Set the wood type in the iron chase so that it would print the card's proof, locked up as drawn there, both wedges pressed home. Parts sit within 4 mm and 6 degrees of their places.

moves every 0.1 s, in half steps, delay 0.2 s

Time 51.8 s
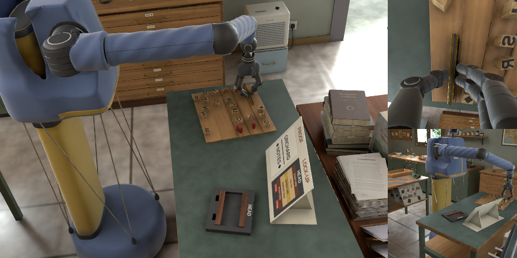C540 R543815690500600500402500482011t500484677i515518679m485518679e510687595

Rt500517492i500484493m500484493
R500492502t500515493
R500480502i500484494
R498464500m500485494
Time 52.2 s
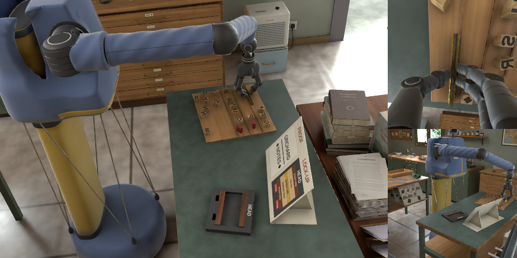C540 R543814690500600500402499482006t500487675i515516678m485516678e510687595

R496446496t500515493i500485494
R493442482
R490452459502502500500
R483472431502504500500e496480426
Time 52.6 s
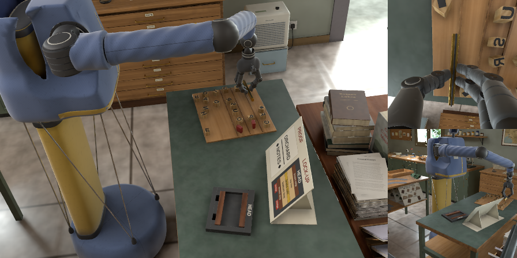C540 R543806688500600500402500482006t500487675i515515678m485515678e510681591

R481488405500506500500
R477494391500506500500
R478496387500506502500
R476496385500508502500
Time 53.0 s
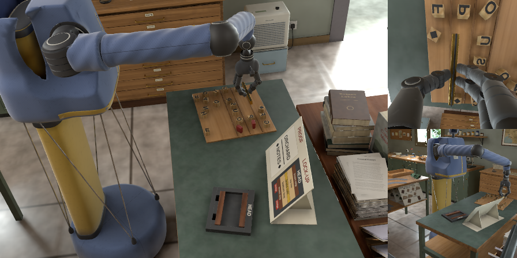C540 R539803666501600501401501486006t500487675i515515678m485515678e508678571

R476496385500508502500e473494391
R476496385502506500500e467494390
R476496387502506500500e461498388
R474498383500506502500e457500392
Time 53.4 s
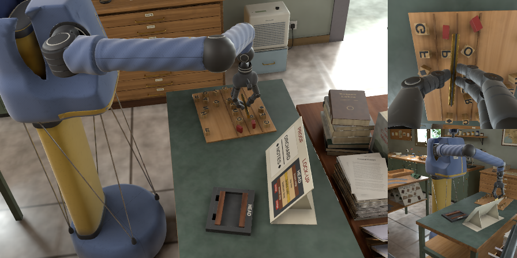C540 R536802644501600502400501490006t500487675i515515678m485515678e503676547

R476496383500506502500e453500396
R476494387500508502500e449504397
R476496387500508500500e443500399
R476496385500506500500e439498403
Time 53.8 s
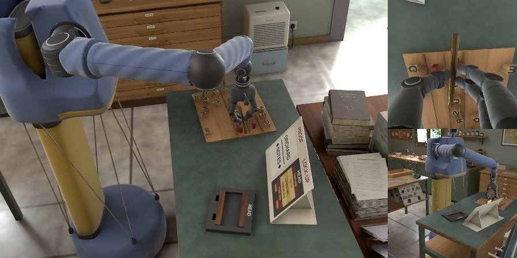C540 R530803616500600503400501496006t500487675i515515678m485515678e493676523

R476496383500506500500e433502403
R476494383500506502500e429502404
R476496383500508502500e426506410
R476496387500508500500e424508416
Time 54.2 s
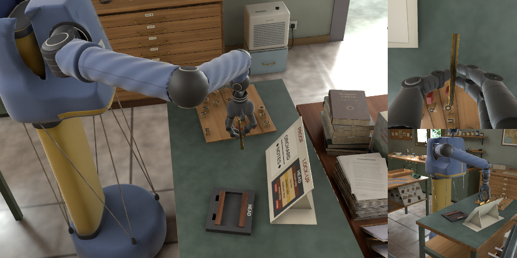C540 R527803593501600504400501500006t500487675i515515678m485515678e478676502

R476496387500506500500e422506422
R476496385500506500500e416506422
R476496385500506500500e414508426
R476496383500508500500e413506434
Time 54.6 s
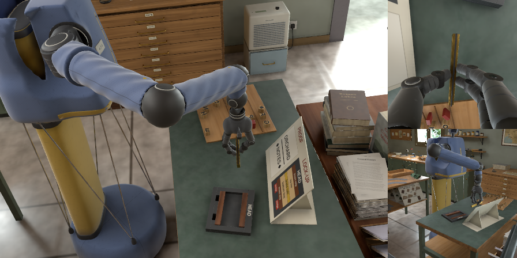C540 R522803568501600504400501505006t500487675i515515678m485515678e461677484

R476496385500508502500
R478494385500506502500
R478494385500506500500
R476496387500506500500e420512456
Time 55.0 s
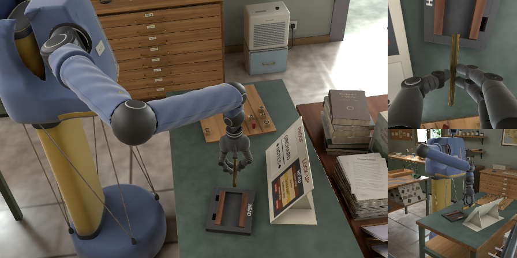C540 R518803540500600505401500511006t500487675i515515678m485515678e442678470

R475500389500506500500e422510460
R479508401500506500500e435512469
R482522419498506500500
R489522445498504500500
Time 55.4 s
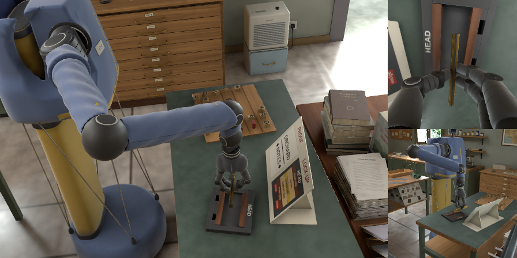C540 R513805517501600506401500515006t500487675i515515678m485515678e426681461

R493518474
R496508492
hold
hold
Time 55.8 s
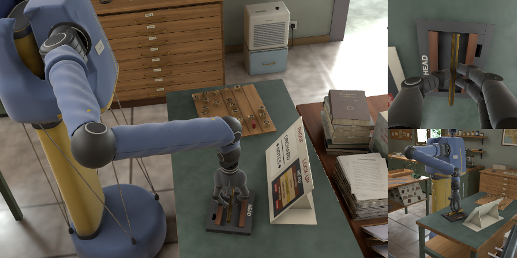C540 R513809511501600506401500516006t500487675i515515678m485515678e422683459

R498494502
hold
R500496502
R502496502498502500500
R502502502
R500508502
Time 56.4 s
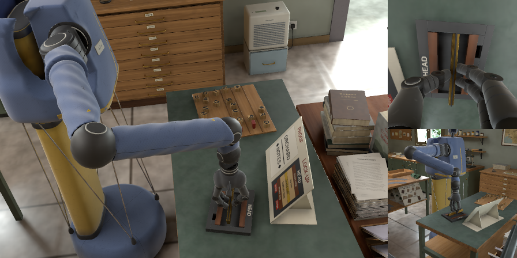C540 R513809511501600505401500517006t500487675i515515678m485515678e422683460

R498510500500500502500
R498506496
R498502496
R496500500
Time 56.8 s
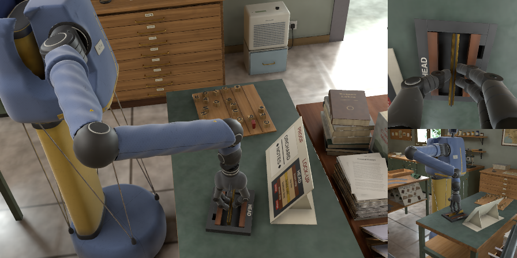C540 R513812510500600505401499517006t500487675i515515678m485515678e424684460

R496502504496500500500
R498504504492500500500
R500504506492500500500
R500502506494500502500
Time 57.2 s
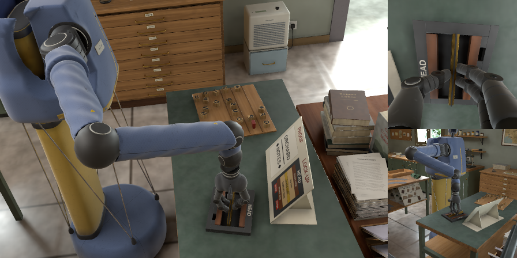C540 R513814510500600503401499517006t500487675i515515678m485515678e425684461

R500500504496500502500
R498500502
hold
hold
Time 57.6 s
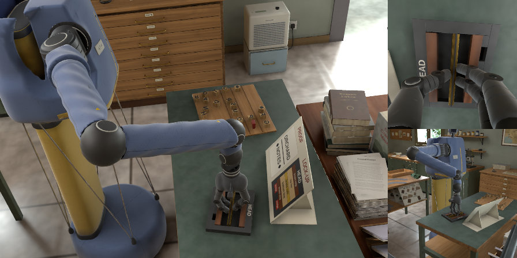C540 R513815511499600499401499517006t500487675i515515678m485515678e428684462

hold
hold
hold
R498498502t500508497i500492498m500493498
Rt500499500i500499500m500499500
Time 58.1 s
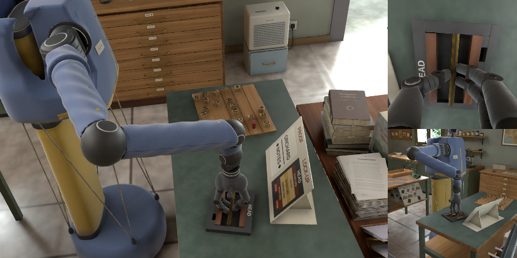C540 R513815510499600500401499517006t500487675i515515678m485515678e428684462

Rt500498500i500502500m500502500
Rt500498500i500503500m500503500
Rt500499500i500503500m500503500
Ri500503500m500503500
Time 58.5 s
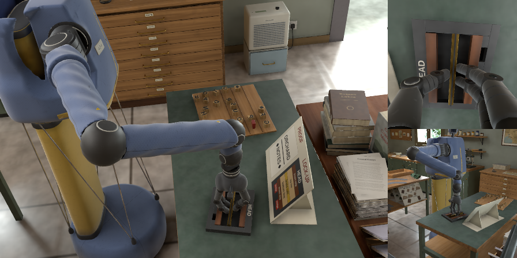C540 R513815510499600500401499517010t500483676i515517678m485517678e428684462

Rt500499499i500503500m500503500
Ri500504500m500504500
hold
Ri500504501m500504501
R498492504
R496484504i500504502m500504502
R496466508e494488498
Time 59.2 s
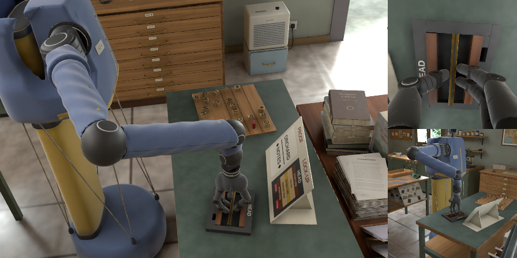C540 R513815511499600500401499517015t500482675i515520678m485520677e428684462

R497444514i500500501m500499500e496480500
R496436532t500499501i500499500
R493444552500500498500t500498501i500498499
R493462556t500497501
